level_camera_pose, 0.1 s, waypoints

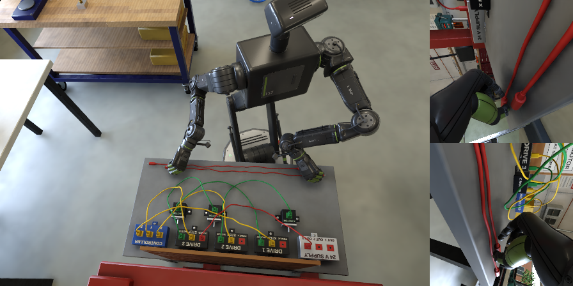R -294 1125 470, -77 64 -4, 6 1 -100, 12, tips 12 27 124, 15 65 126, 6 43 74, -10 40 66, -22 39 59. L 380 1126 416, 77 63 2, -3 0 100, 6, tips 15 -33 123, 15 -64 125, 6 -43 73, -10 -40 65, -21 -39 59. Base. Camera 1137, -7 88 47, 100 8 0
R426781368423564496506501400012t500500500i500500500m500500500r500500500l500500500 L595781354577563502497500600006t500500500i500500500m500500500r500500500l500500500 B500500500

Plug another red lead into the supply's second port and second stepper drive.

R426781367423564497505501400000t505524493i504477491m500500497r500501497l501501498 L595782354577564503497499600000t502490498i502514496m500500496r500500496l501499496
